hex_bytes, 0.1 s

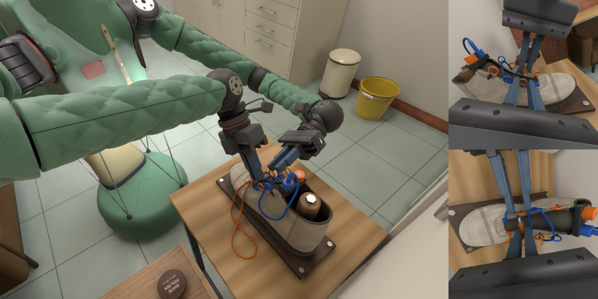R 59 462 347, 36 82 -44, 55 -57 -62, 8. L 111 471 376, -72 17 -67, -48 59 65, 18. Camera 582, -3 73 68, 100 4 0

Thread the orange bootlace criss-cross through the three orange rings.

80080581F7EF7E1833FFA803801808800800800D52
